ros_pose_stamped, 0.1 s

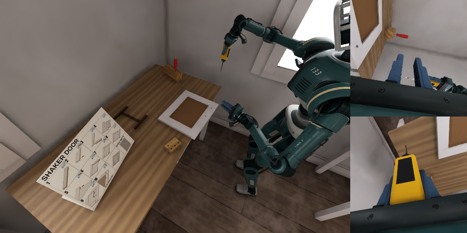R 526 -304 1148, 22 -7 -97, 31 95 0, 42. L 446 18 962, 86 -51 4, -4 1 100, 22. Base. Camera 509 856 1719, 20 -63 -75, -95 -32 2
right_pose: {position: {x: 0.5260, y: -0.3039, z: 1.1477}, orientation: {x: 0.156, y: 0.981, z: -0.016, w: 0.112}}
right_gripper: {position: 0.0418}
left_pose: {position: {x: 0.4465, y: 0.0179, z: 0.9616}, orientation: {x: 0.606, y: 0.339, z: 0.360, w: 0.623}}
left_gripper: {position: 0.0219}
base: {forward: 0.0000, left: 0.0000, turn_left: 0.000}

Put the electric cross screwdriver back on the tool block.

right_pose: {position: {x: 0.5258, y: -0.3037, z: 1.1491}, orientation: {x: 0.156, y: 0.981, z: -0.016, w: 0.112}}
right_gripper: {position: 0.0319}
left_pose: {position: {x: 0.4465, y: 0.0181, z: 0.9620}, orientation: {x: 0.606, y: 0.339, z: 0.360, w: 0.623}}
base: {forward: 0.0061, left: -0.0051, turn_left: 0.015}
